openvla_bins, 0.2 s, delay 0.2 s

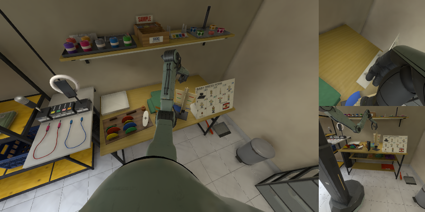R 138 -189 814, -11 57 81, 88 -33 34, 35, tips 20 28 149, 31 82 150, 8 81 150, -13 48 80. Base. Head -10 49. Camera 1679, 0 -65 -76

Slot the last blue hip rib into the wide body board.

99 142 131 131 103 112 29 128 130 126 128 124 127 128 124 127 128 128 127 128 128 128 128 128
